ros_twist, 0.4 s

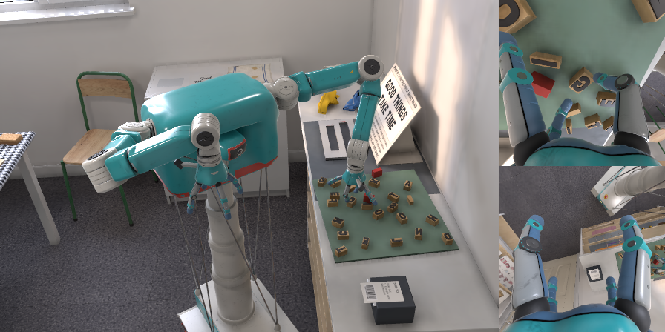R 446 -184 441, -1 0 -100, 0 100 0, 126, tips 0 -73 123, 72 0 123, 0 72 123, -72 0 123. L 251 427 49, -7 -3 -100, 39 -92 0, 48, tips 0 31 123, 96 0 109, 0 -31 123, -96 0 108. Base. Camera 1437 -545 1288, -74 35 -58, 47 88 -8

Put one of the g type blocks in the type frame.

right_twist: {linear: {x: 0.000, y: 0.000, z: 0.000}, angular: {x: 0.00, y: 0.00, z: 0.00}}
right_gripper: {position: 0.126}
right_thumb: {thumb_x: 0.000, thumb_y: 0.000, thumb_z: 0.000}
right_index: {index_x: 0.000, index_y: 0.000, index_z: 0.000}
right_middle: {middle_x: 0.000, middle_y: 0.000, middle_z: 0.000}
right_ring: {ring_x: 0.000, ring_y: 0.000, ring_z: 0.000}
left_twist: {linear: {x: 0.000, y: -0.001, z: -0.040}, angular: {x: -0.02, y: 0.02, z: 0.03}}
left_gripper: {position: 0.037}
left_thumb: {thumb_x: 0.000, thumb_y: -0.017, thumb_z: 0.001}
left_index: {index_x: 0.000, index_y: 0.000, index_z: 0.000}
left_middle: {middle_x: 0.000, middle_y: 0.016, middle_z: 0.001}
left_ring: {ring_x: 0.000, ring_y: 0.000, ring_z: 0.000}
cmd_vel: {linear: {x: 0.000, y: 0.000}, angular: {z: 0.000}}
